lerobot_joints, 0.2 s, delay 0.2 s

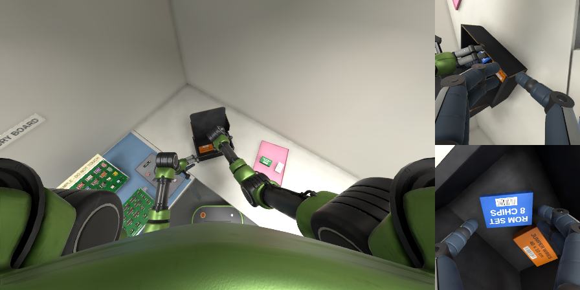R joints -29 16 66 -32 -55 -125, 569 -9 38, 0 0 -100, -97 25 0, 85, tips 0 -52 145, 12 50 147, -12 50 147. L joints -1 -20 116 4 -93 -51, 398 131 120, 43 -56 -71, -43 56 -71, 22, tips 0 20 145, 12 -19 147, -12 -20 147. Torso joints 812. Base. Head 0 63. Camera 96 1 938, 45 0 -89, 0 -100 0
{"right_j1.pos": -28.7, "right_j2.pos": 16.4, "right_j3.pos": 65.9, "right_j4.pos": -32.2, "right_j5.pos": -55.1, "right_j6.pos": -124.7, "right_grip.pos": 67, "right_thumb_x.pos": 0.0, "right_thumb_y.pos": -51.6, "right_thumb_z.pos": 145.0, "right_index_x.pos": 11.5, "right_index_y.pos": 50.2, "right_index_z.pos": 146.6, "right_middle_x.pos": -11.5, "right_middle_y.pos": 50.4, "right_middle_z.pos": 146.6, "left_j1.pos": -1.3, "left_j2.pos": -20.3, "left_j3.pos": 116.5, "left_j4.pos": 3.6, "left_j5.pos": -92.8, "left_j6.pos": -50.6, "left_grip.pos": 18, "left_thumb_x.pos": 0.0, "left_thumb_y.pos": 20.1, "left_thumb_z.pos": 145.4, "left_index_x.pos": 11.5, "left_index_y.pos": -19.0, "left_index_z.pos": 146.8, "left_middle_x.pos": -11.5, "left_middle_y.pos": -19.5, "left_middle_z.pos": 146.6, "t1.pos": 812.3, "forward.pos": 0.0, "left.pos": 0.0, "turn_left.pos": 0.0, "pan.pos": -0.1, "tilt.pos": 63.0}

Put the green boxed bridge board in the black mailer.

{"right_j1.pos": -29.9, "right_j2.pos": 11.4, "right_j3.pos": 86.5, "right_j4.pos": -27.7, "right_j5.pos": -71.0, "right_j6.pos": -136.9, "right_grip.pos": 61, "right_thumb_x.pos": 0.0, "right_thumb_y.pos": -48.0, "right_thumb_z.pos": 145.0, "right_index_x.pos": 11.5, "right_index_y.pos": 46.9, "right_index_z.pos": 146.6, "right_middle_x.pos": -11.5, "right_middle_y.pos": 47.1, "right_middle_z.pos": 146.6, "left_j1.pos": -1.3, "left_j2.pos": -20.4, "left_j3.pos": 116.5, "left_j4.pos": 3.6, "left_j5.pos": -92.8, "left_j6.pos": -50.6, "left_grip.pos": 18, "left_thumb_x.pos": 0.0, "left_thumb_y.pos": 20.2, "left_thumb_z.pos": 145.4, "left_index_x.pos": 11.5, "left_index_y.pos": -19.1, "left_index_z.pos": 146.8, "left_middle_x.pos": -11.5, "left_middle_y.pos": -19.9, "left_middle_z.pos": 146.6, "t1.pos": 812.3, "forward.pos": 0.2, "left.pos": 0.0, "turn_left.pos": 0.0, "pan.pos": 0.1, "tilt.pos": 63.0}
